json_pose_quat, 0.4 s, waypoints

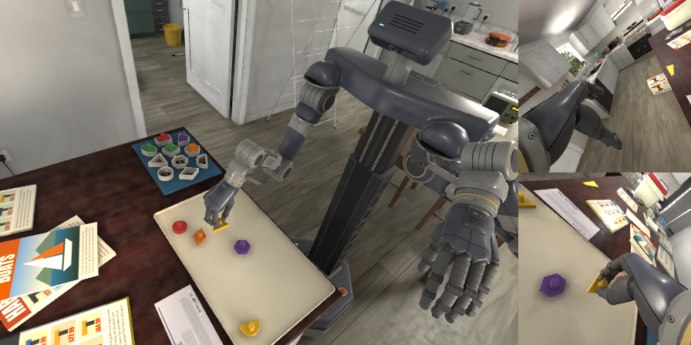R 546 -113 85, 1 1 -100, 100 7 1, 8, tips 15 36 124, 24 59 125, 6 60 125, -10 40 58, -21 40 52. L 489 381 409, 40 15 -91, -85 -31 -42, 96, tips 15 12 123, 21 -106 124, 4 -106 125, -13 -107 122, -28 -104 102. Base. Camera 880 356 821, -53 -52 -67, -77 63 12
{"right": {"position": [0.546, -0.113, 0.085], "rotation": [0.001, -0.681, -0.732, -0.005], "gripper": 0.008, "thumb": [0.015, 0.036, 0.124], "index": [0.024, 0.059, 0.125], "middle": [0.006, 0.060, 0.125], "ring": [-0.010, 0.040, 0.058], "little": [-0.021, 0.040, 0.052]}, "left": {"position": [0.489, 0.381, 0.409], "rotation": [0.178, -0.799, 0.561, -0.124], "gripper": 0.096, "thumb": [0.015, 0.012, 0.123], "index": [0.021, -0.106, 0.124], "middle": [0.004, -0.106, 0.125], "ring": [-0.013, -0.107, 0.122], "little": [-0.028, -0.104, 0.102]}, "base": [0.000, 0.000, 0.000]}

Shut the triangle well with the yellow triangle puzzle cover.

{"right": {"position": [0.549, -0.233, 0.085], "rotation": [0.001, -0.734, -0.680, 0.001], "gripper": 0.000, "thumb": [0.017, 0.056, 0.116], "index": [0.022, 0.048, 0.122], "middle": [0.006, 0.051, 0.121], "ring": [-0.011, 0.042, 0.056], "little": [-0.021, 0.041, 0.051]}, "left": {"position": [0.489, 0.382, 0.409]}}
